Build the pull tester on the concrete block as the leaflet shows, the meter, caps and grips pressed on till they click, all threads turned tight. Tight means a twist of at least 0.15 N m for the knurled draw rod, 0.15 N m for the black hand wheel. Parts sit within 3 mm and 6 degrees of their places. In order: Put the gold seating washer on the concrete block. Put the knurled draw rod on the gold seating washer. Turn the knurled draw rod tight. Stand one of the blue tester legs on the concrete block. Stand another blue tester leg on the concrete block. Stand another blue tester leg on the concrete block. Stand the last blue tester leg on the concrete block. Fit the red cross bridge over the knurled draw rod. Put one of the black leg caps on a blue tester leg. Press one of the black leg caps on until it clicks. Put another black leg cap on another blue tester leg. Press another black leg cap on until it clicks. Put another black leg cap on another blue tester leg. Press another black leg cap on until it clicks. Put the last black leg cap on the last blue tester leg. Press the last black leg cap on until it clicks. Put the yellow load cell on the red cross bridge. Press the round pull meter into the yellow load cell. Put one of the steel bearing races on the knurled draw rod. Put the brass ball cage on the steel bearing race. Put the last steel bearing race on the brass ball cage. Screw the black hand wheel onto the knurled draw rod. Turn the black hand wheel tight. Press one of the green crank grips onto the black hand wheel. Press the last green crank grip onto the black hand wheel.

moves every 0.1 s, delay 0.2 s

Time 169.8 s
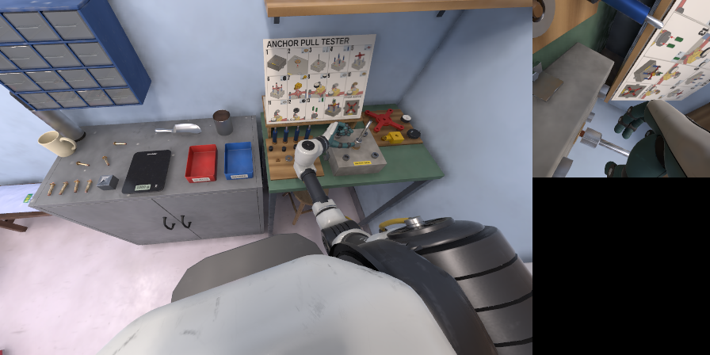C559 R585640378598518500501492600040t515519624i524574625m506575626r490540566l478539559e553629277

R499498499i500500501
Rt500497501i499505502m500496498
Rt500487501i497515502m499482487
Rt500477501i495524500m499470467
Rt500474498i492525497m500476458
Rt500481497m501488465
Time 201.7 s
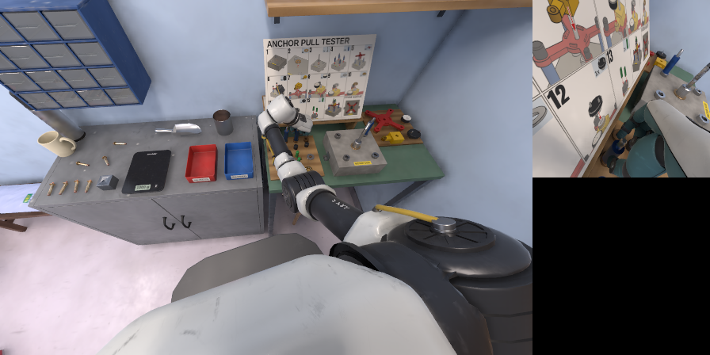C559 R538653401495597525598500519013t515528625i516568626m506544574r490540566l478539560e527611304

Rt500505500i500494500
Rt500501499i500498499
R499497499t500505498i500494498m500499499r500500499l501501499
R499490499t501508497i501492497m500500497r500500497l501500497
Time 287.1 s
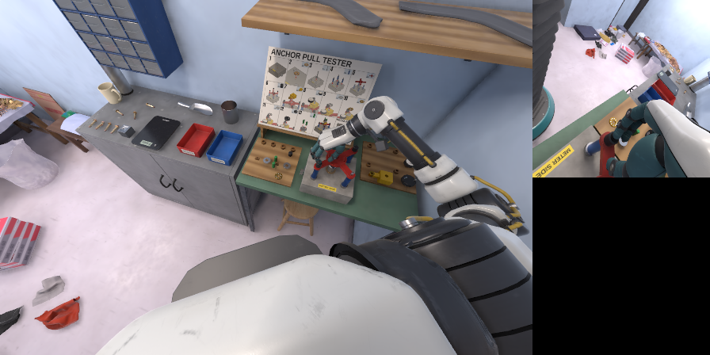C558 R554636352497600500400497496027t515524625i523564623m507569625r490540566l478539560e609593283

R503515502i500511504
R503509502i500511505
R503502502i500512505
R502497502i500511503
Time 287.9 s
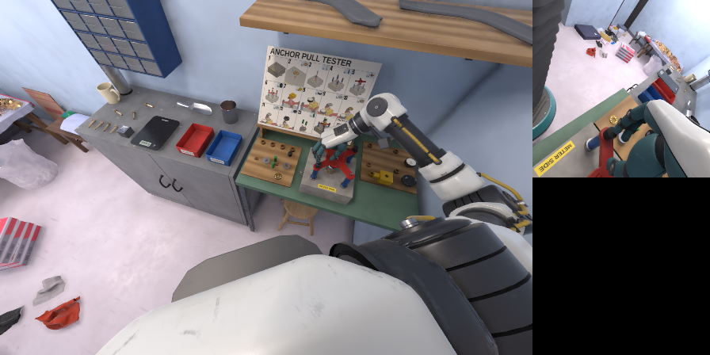C559 R555634351499600500400499497033t515524625i524576628m507569625r490540566l478539560e609590282

hold
Ri500496499
Rt500499500i499500500m499499500
Rt500492501i498510502m499492496
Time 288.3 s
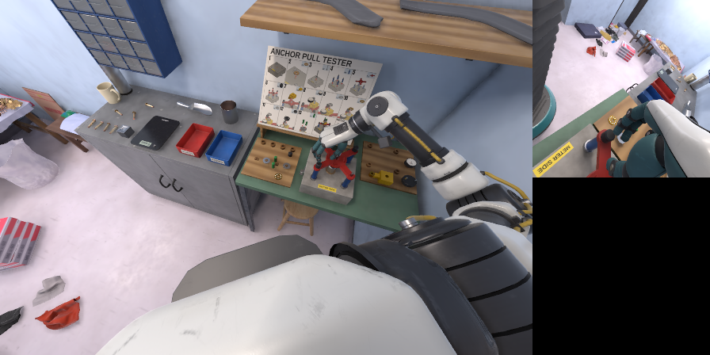C559 R555633351500600500400500497030t515524625i524570626m507569625r490540566l478539560e610589282

Rt500479501i496524501m498481479
Rt500469499i494531498m500476460
Rt500472497i494525496m501484458
Ri495514497m501494472
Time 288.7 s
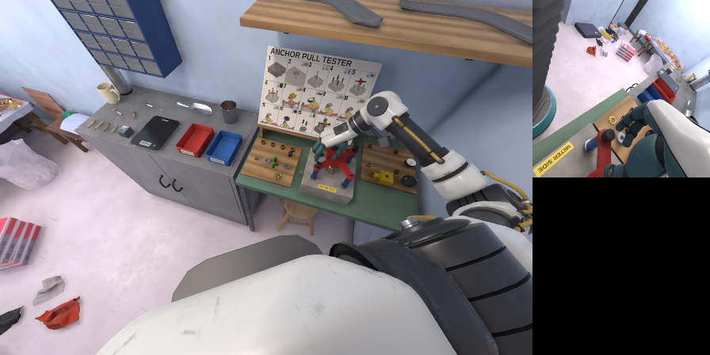C559 R555633351500600500400500497044t515511626i521586628m504554611r490540566l478539560e610589282

Rm500499490
Rm500500496
hold
hold
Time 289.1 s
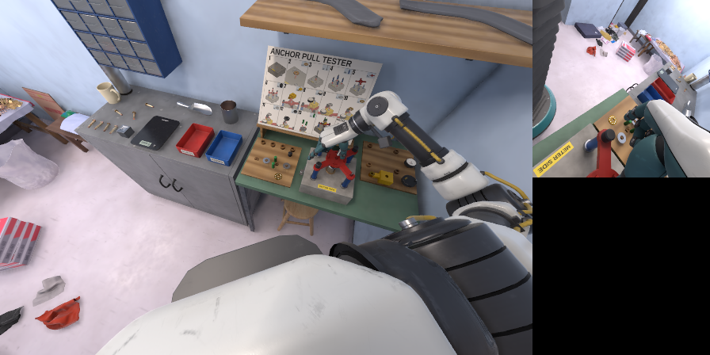C559 R555633351500600500400500497071t515489623i515606624m506543575r490540566l478539560e610589282

hold
R487502501501501500500t500510502i500490502
R476505505503502500500t500517502i500483502
R468509516504501500500t500516501i500485501
R468512527504499500500t500511500i500489500
R469518537504497500500t500510500i500489500
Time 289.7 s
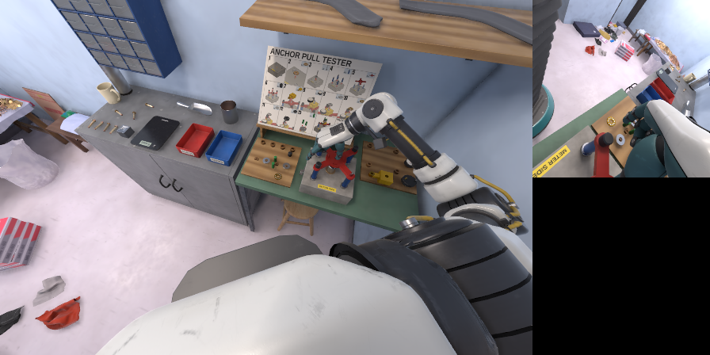C559 R550634351500600502400500498058t515497625i515596626m506543574r490540566l478539560e606595282

R472524544504497499500t500514500i500489500
R475530548505497499500t500512500i500489500
R478534548505498500500t500510500i500490500
R482539544506500500500t500503500i500495500
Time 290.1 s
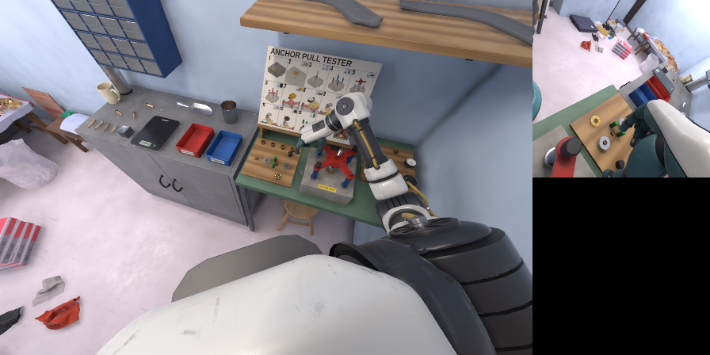C559 R540641365499600507400499496035t515512625i515581626m506543574r490540566l478539560e581613291

R486543541507502500500t500502500i500496500
R490543532506503499500i500497499
R495537520505502499500t501505499i501492499m500500498r500500498l501500498
R499526509t501502499i500497499m500501500r500500501l501500500
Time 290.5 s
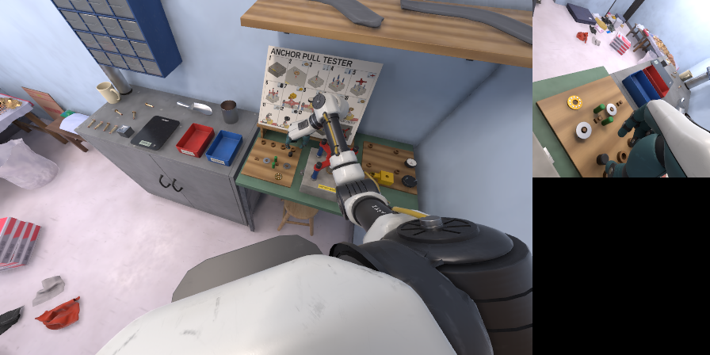C559 R532656382499599513400499495022t515521625i515572626m506543574r490540566l478539560e560614302

R501513502502501500500t501506499i500495499m500500498r500500499l500500499
Rt500499500i499503500m500500501r500500501l500500501
Ri499503501m500500501
hold
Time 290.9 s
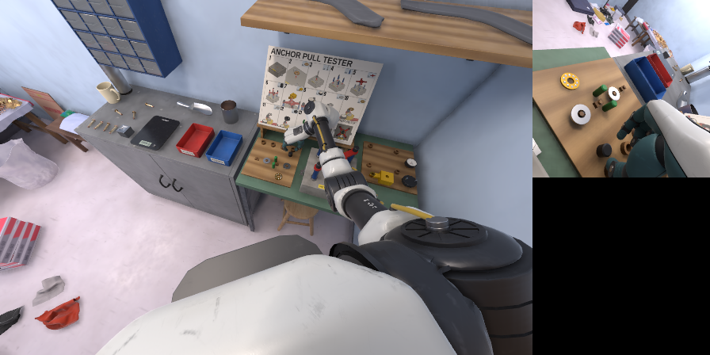C559 R530668388499599516400500496016t515524624i516567625m506544573r490540565l479539559e554612305

hold
hold
R500497499
hold
hold
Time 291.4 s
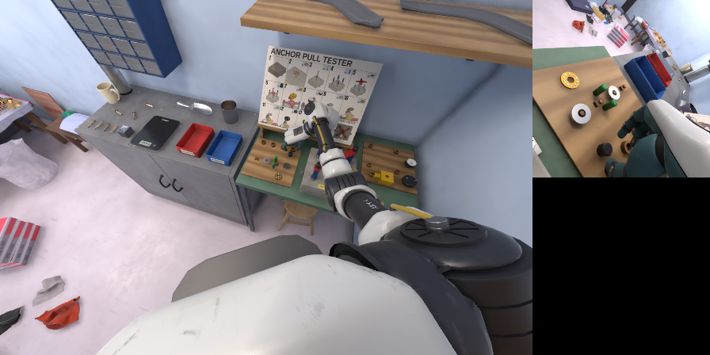C559 R531668388499599517400500497019t515523624i515570626m506543574r490540566l479539559e554612305

hold
R500506499
R500514499501500500500
R500517498
R499514498
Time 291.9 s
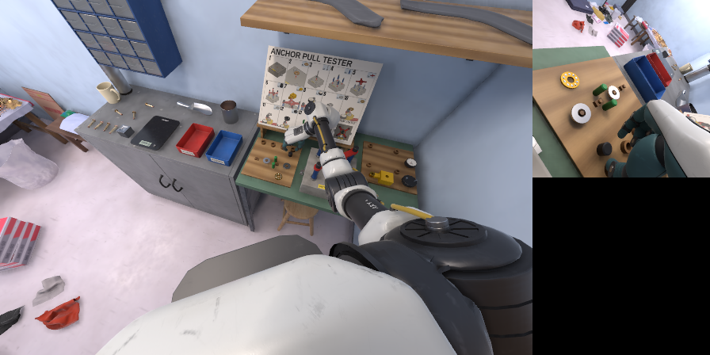C559 R531668388499599517400500497019t515523624i515570626m506543574r490540566l479539559e554612306

R499507499
R499502499
hold
hold
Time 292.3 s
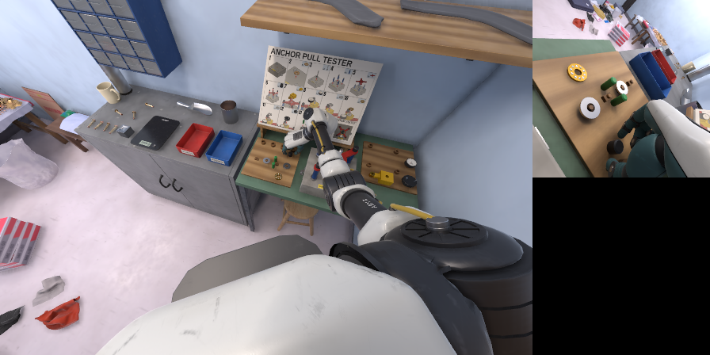C559 R531674388499598517400500497019t515523624i515570626m506543574r490540566l479539559e553612306

hold
R498498498t500504501i500494500
R497498498
Rt500505500i500494500
Rt500506500i501494500
Rt500506500i501494500
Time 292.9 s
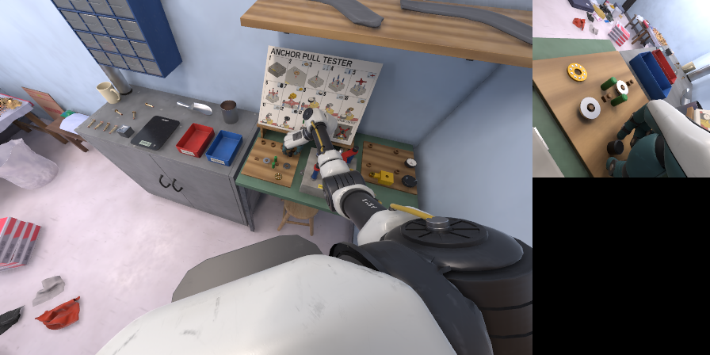C559 R530675388499598518400500497015t515526625i515567626m506543574r490540566l479539559e553612306

Ri501494500
Rt500502499i500497499
R500497498t500506498i500493498m500500498r500500498l500500499
R500491497500502499500m500500497r500500497l501500497
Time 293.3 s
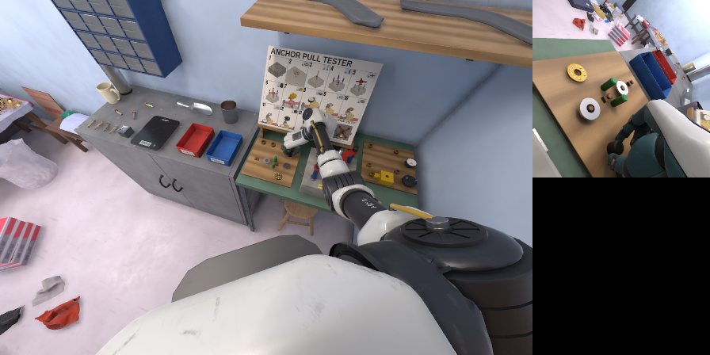C559 R530675388499598518400500497007t515530625i516562626m506543574r490540566l479539559e553612306

R502482496500505499500t500508498i501493498m500500497
R506470495500512500500m500500497r500500497l501500497
R510461492499519500500m500500497r500500497l500500498
R513454491499524500500m500500497l500501498
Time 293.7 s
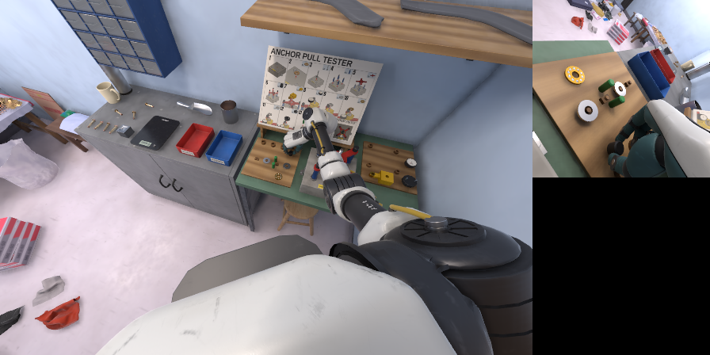C559 R531672387500598518400501500006t515531624i515560626m506544572r490540563l479539557e554613304

R513451491500526501500
R515450493500527501500t501507498m500500497r500501498l500501499
R517451493500527500500
R520451494500526500500
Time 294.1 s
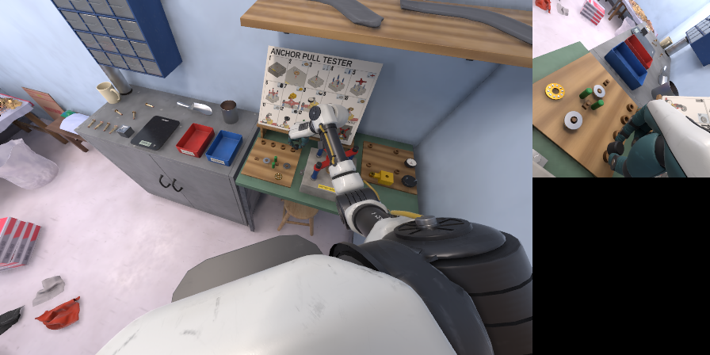C559 R536656385505599516404500528006t515531624i516560626m506544568r490540560l479540555e563618295

R521453493500525500500
R519459494500522500500
R515470495500516499500
R508482497500509499500
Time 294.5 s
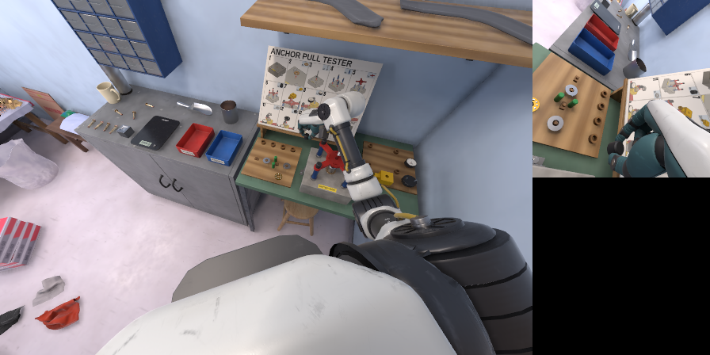C559 R543637383510598514420500560006t515531624i516560626m506544566r490541559l479540554e573617291

hold
R499498499500501500500
hold
hold
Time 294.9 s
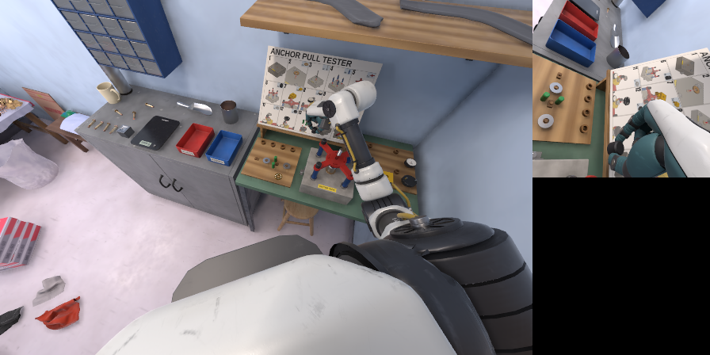C559 R548629382513598512430500571006t515531624i516560626m506544566r490541559l479540554e577615291

R499498499 B496500500
B485501500
B469502500
B454502500
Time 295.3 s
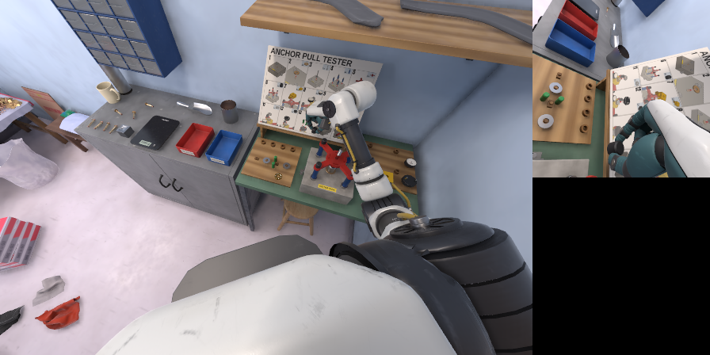C559 R548630381513598512430500571006t515531624i516560626m506544566r490541559l479540554e577615290

B444502500
B441503500
B445503500
B455502500
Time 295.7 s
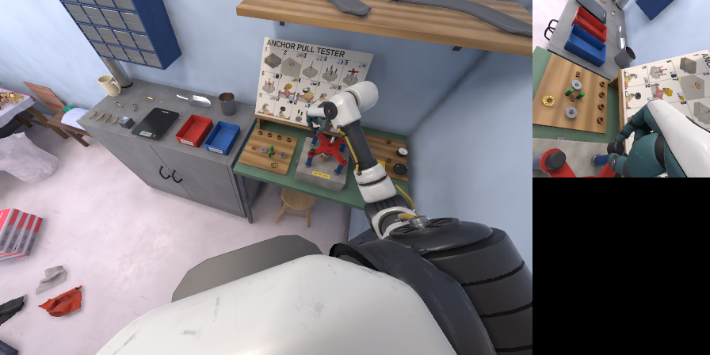C559 R548629380513598513430500571006t515531624i516560626m506544566r490541559l479540554e578615292

B469501501
B487501500
hold
hold
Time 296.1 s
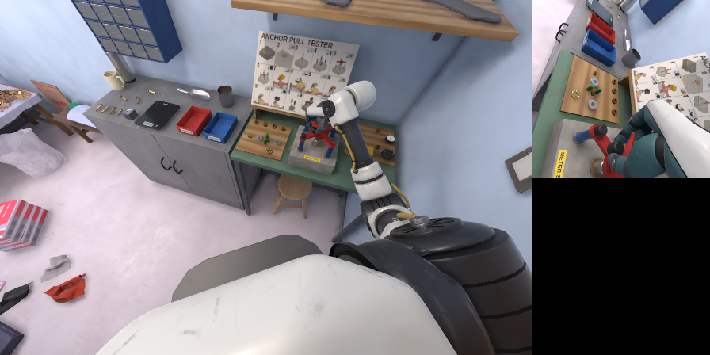C558 R547629383513598513430500571006t515531624i516560626m506544566r490541559l479540554e576616295

hold
hold
hold
hold
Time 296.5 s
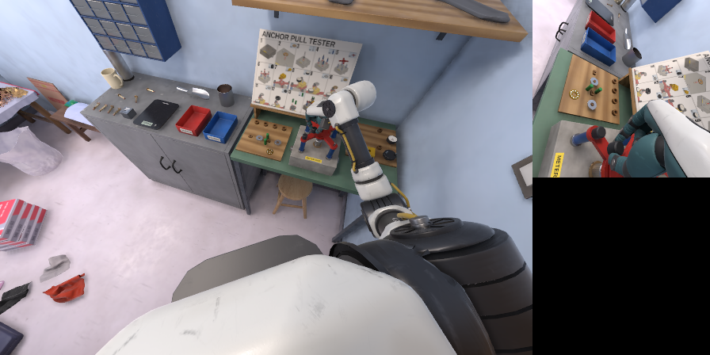C559 R548630381513598512430501571006t515531624i516560626m506544566r490541559l479540554e577615289

hold
hold
R504499499500506500500
R510500496500513500500
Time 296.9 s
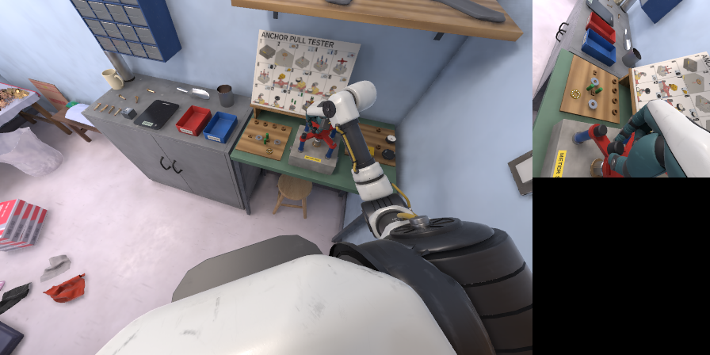C559 R548629382513598513430500571006t515531624i516560626m506544566r490541559l479540554e577615291

R516500493501521499500
R519500492501527499500
R520500492501531500500
R519500492500532500500t502507499r499501500l500500499
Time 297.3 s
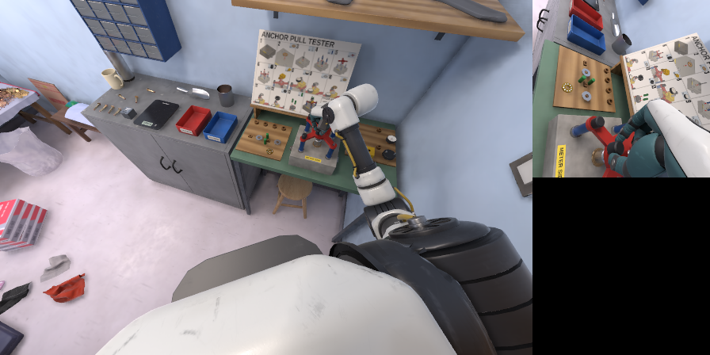C559 R552630380515598510445500584006t515531624i516560626m506544566r490541559l479540554e579616288

R519501492500533500500
R519500493500532500500
R520501493501531500500
R520502493501528500500
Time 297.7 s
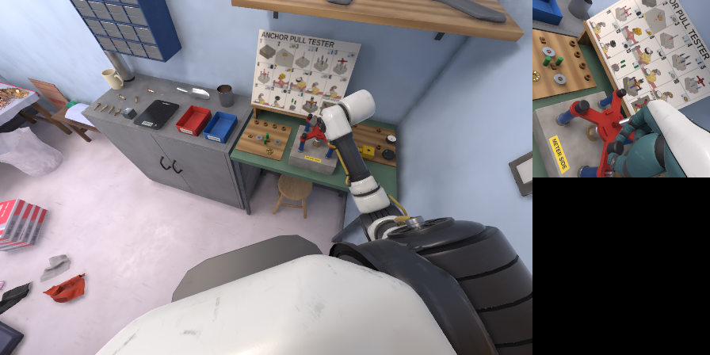C559 R560630377518598503486499599006t516531625i516560626m506544566r490542559l478540553e576619284

R515505493500521500500
R510507495500513500500
R504505497500506499500
hold
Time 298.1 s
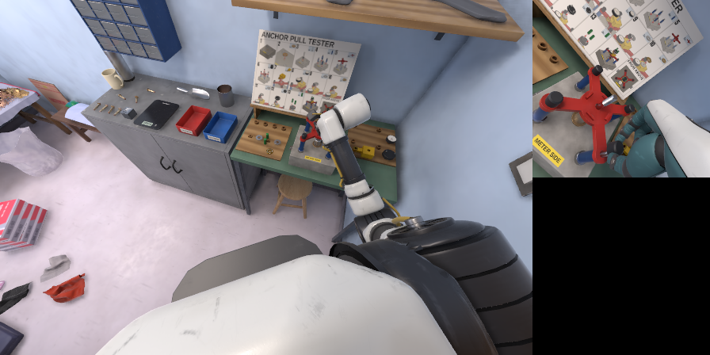C559 R568632374517599498520499598006t516531625i516560626m506544566r490542559l478540553e573621283

hold
hold
hold
hold
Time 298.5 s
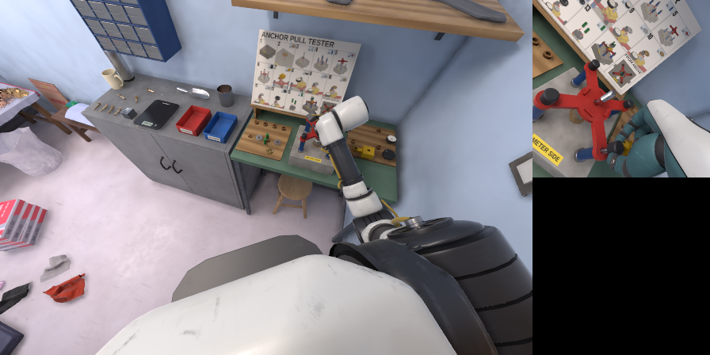C559 R568633374518598497523498597006t516531625i516560626m506544566r490542559l478540553e573622282

R499499500t500507498
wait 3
R498500499500500501500
R498502498500500502500
R499504498
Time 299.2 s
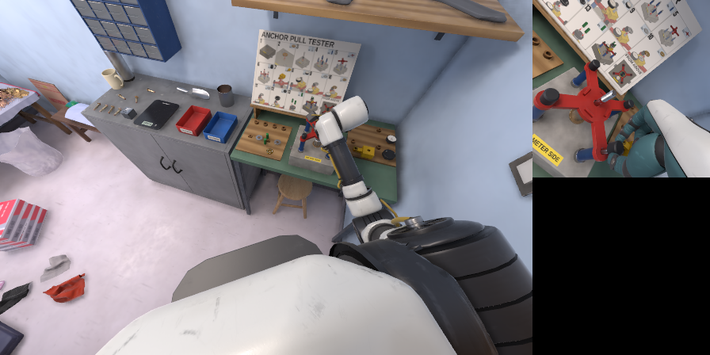C559 R568634374518598497523498597006t516531625i516560626m506544566r490542559l478540553e572622282

R499506499
R499506499
R499506499
R499505499
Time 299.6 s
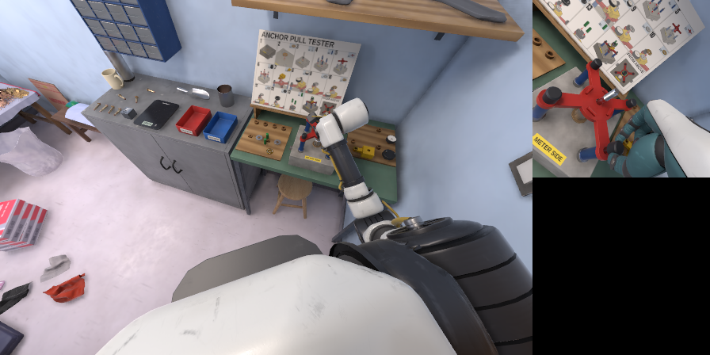C559 R568635374516599497523499597006t516531625i516560626m506544566r490542559l478540553e573622281

R499505499
hold
hold
hold
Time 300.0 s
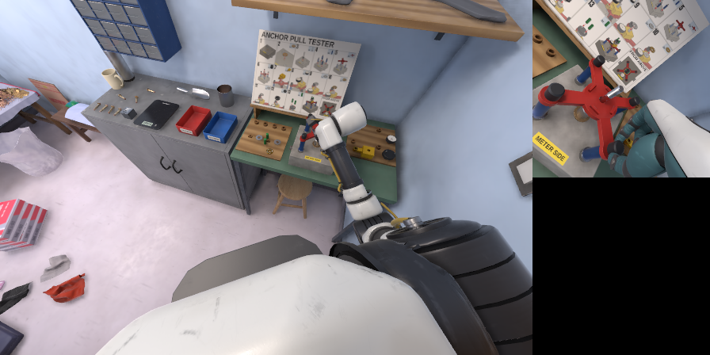C559 R568638374516599497523499597006t515531625i516560626m506544566r490542559l478540553e573623280

Rt500505499i501495499
Rt500502500i500498500
Rt500499500i500501500
Rt500497500i499503500
Rt500495499i499505499
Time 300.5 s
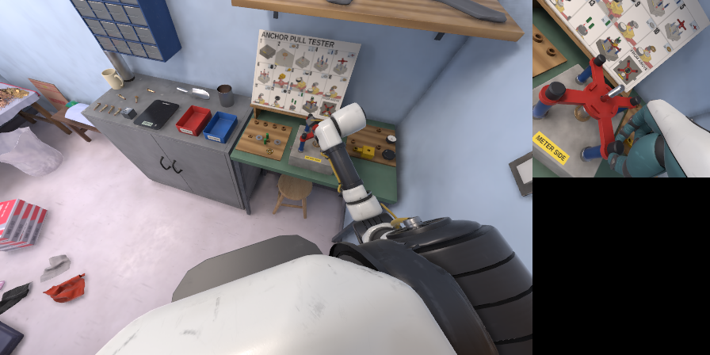C559 R568639374516599497523499597007t515531625i516561626m506544566r490542559l478540553e573623280

Rt500493500i499508499m500499503r500499503l500499502
Rt500496500i500506500m500500505r500499505l501498503
Ri500503500m500500505l501498503
R499497500m500500505r500499503l501499503
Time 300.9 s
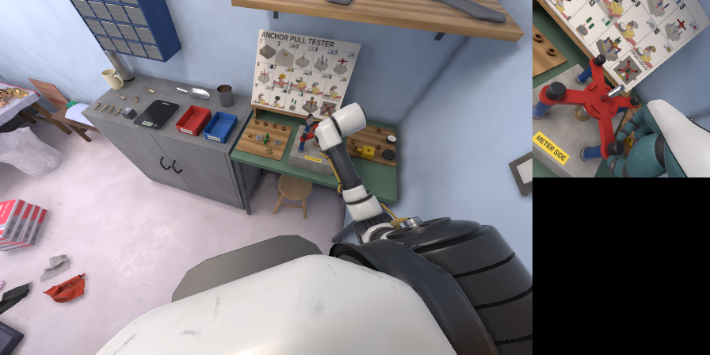C559 R568638374516599497523499597014t515526624i515566625m506544567r490542560l478540554e573623280

R499493500t500501500m500500502r500500502
R499488499m500500502r500500502
R499485497501500502500l500501501
R499486494501500505500m500500502
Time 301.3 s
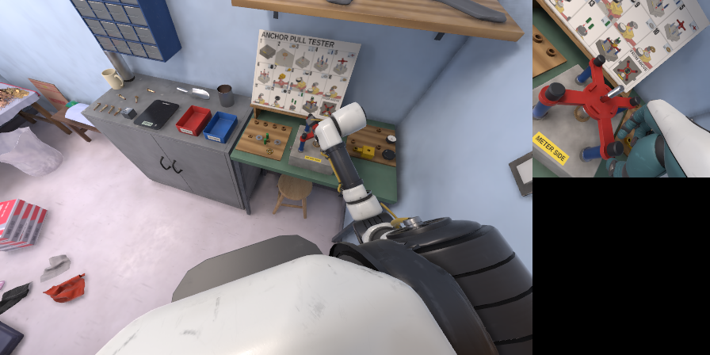C559 R568638374516599497523499597017t515524624i515569625m506543573r490540564l479538558e573623280

R500491488502500510500l500501501
R499498483502500514500
R499504485501500511500
R498508492
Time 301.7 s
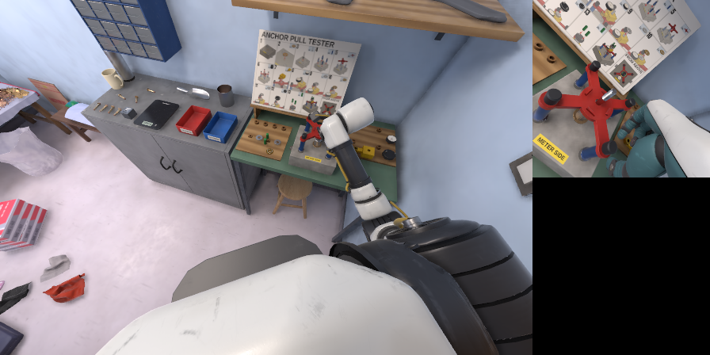C559 R568633372510600499523499597016t515525624i515569625m507543574r490541566l479539559e580620279

R498509498
R498512500
R499514500
R500516499
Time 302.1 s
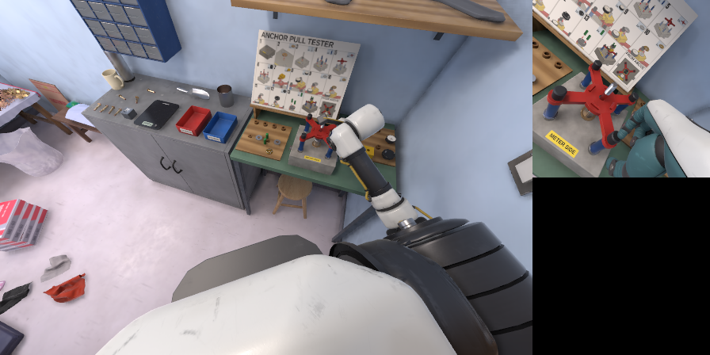C559 R567635369500600501523499597017t515525624i515570625m507543574r490541566l479539559e589616275

R500517498i501500501
hold
hold
R499509499
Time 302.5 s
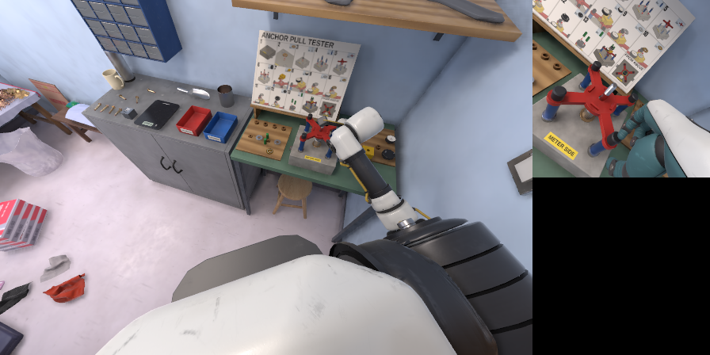C558 R568635370500600504523496597016t515525624i515568625m507543574r490541566l479539559e590616275

R499502498
R499496499
R499491499
R498490499i500500501
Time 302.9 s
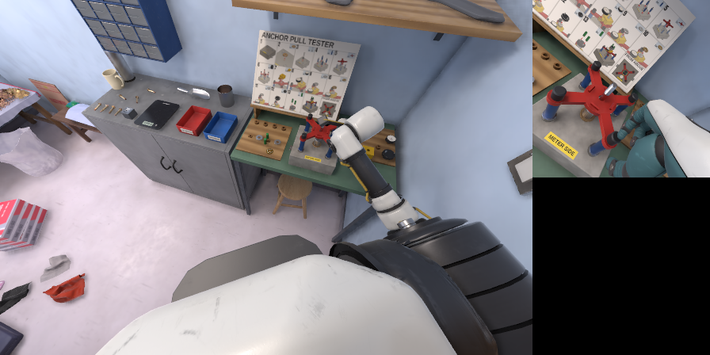C559 R568635370500600502523498597016t515525624i515569625m507543574r490541566l479539559e591615275

Ri499500500
hold
R499498500
hold
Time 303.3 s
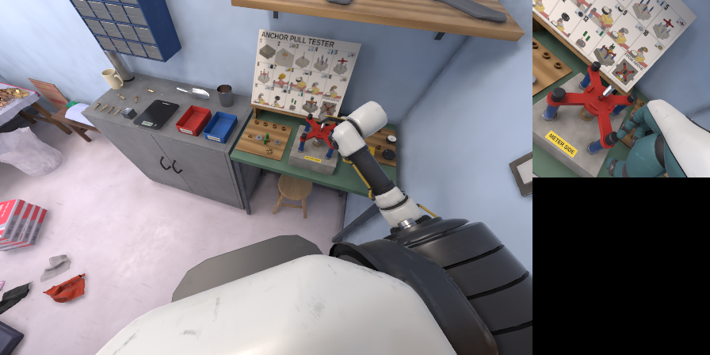C559 R568633368500600500523500597016t515525624i515569626m507543574r490541566l479539559e591614275

Rt500499500i500502500
Rt500491501i501511501m499501511
Rt500478501i503522501m498512532
Rt500469499i506530499m497541546
